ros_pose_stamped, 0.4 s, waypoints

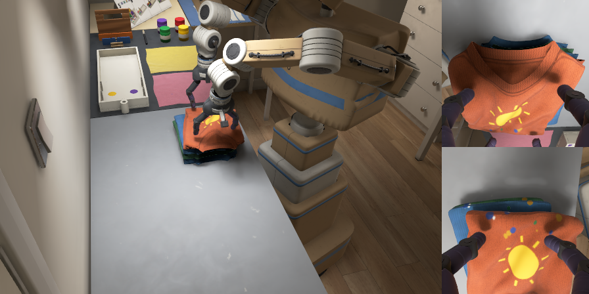R 359 -163 878, 0 0 -100, -90 44 0, 73, tips 0 -45 146, 0 44 146. L 414 -28 878, -10 -27 -96, 94 -33 0, 104, tips 0 61 146, 0 -60 147. Base. Camera 946 727 1584, -45 -61 -65, -82 57 4
right_pose: {position: {x: 0.3587, y: -0.1630, z: 0.8780}, orientation: {x: 0.528, y: -0.849, z: -0.001, w: 0.001}}
right_gripper: {position: 0.0726}
right_thumb: {thumb_x: 0.0000, thumb_y: -0.0450, thumb_z: 0.1461}
right_index: {index_x: 0.0000, index_y: 0.0442, index_z: 0.1465}
left_pose: {position: {x: 0.4145, y: -0.0278, z: 0.8780}, orientation: {x: 0.808, y: 0.571, z: -0.121, w: 0.084}}
left_gripper: {position: 0.1037}
left_thumb: {thumb_x: 0.0000, thumb_y: 0.0607, thumb_z: 0.1464}
left_index: {index_x: 0.0000, index_y: -0.0596, index_z: 0.1466}
base: {forward: 0.0000, left: 0.0000, turn_left: 0.000}

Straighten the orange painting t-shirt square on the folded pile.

right_pose: {position: {x: 0.3573, y: -0.1633, z: 0.8726}, orientation: {x: 0.523, y: -0.852, z: -0.002, w: 0.001}}
right_gripper: {position: 0.0731}
right_thumb: {thumb_x: 0.0000, thumb_y: -0.0446, thumb_z: 0.1461}
right_index: {index_x: 0.0000, index_y: 0.0446, index_z: 0.1465}
left_pose: {position: {x: 0.4159, y: -0.0285, z: 0.8721}, orientation: {x: 0.810, y: 0.568, z: -0.120, w: 0.085}}
left_gripper: {position: 0.1042}
left_thumb: {thumb_x: 0.0000, thumb_y: 0.0609, thumb_z: 0.1463}
left_index: {index_x: 0.0000, index_y: -0.0600, index_z: 0.1466}
